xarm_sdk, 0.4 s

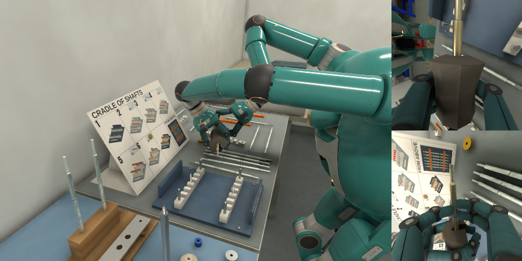R 483 -107 126, 74 5 -67, -67 -1 -75, 3, tips 0 -13 130, 12 6 131, -12 6 131. L 464 -27 104, -56 1 -83, 83 -1 -56, 7, tips 0 14 146, 12 -11 147, -12 -10 147. Base. Camera 475 788 554, 9 -90 -43, -99 -11 1
right.set_servo_cartesian([482.6, -106.6, 126.2, -131.8, 1.4, -87.6])
right.set_gripper_position(19)
right.move_thumb(0.0, -13.5, 129.8)
right.move_index(11.5, 6.3, 130.9)
right.move_middle(-11.5, 6.5, 131.1)
left.set_servo_cartesian([463.7, -27.3, 104.1, -145.8, -0.2, 89.4])
left.set_gripper_position(50)
left.move_thumb(0.0, 13.5, 146.0)
left.move_index(11.5, -11.4, 147.0)
left.move_middle(-11.5, -10.5, 146.9)
base.move(0.0, 0.0, 0.0)

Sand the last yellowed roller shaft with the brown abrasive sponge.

right.set_servo_cartesian([482.1, -105.5, 126.9, -136.8, 2.0, -87.8])
right.set_gripper_position(0)
right.move_thumb(0.0, 5.2, 115.5)
right.move_index(11.5, -8.2, 120.7)
right.move_middle(-11.5, -9.4, 119.7)
left.set_servo_cartesian([466.3, 52.1, 103.4, -150.6, 0.1, 89.5])
left.set_gripper_position(0)
left.move_thumb(0.0, 10.9, 145.3)
left.move_index(11.5, -8.3, 146.2)
left.move_middle(-11.5, -8.4, 146.3)
base.move(0.2, 0.1, 0.0)
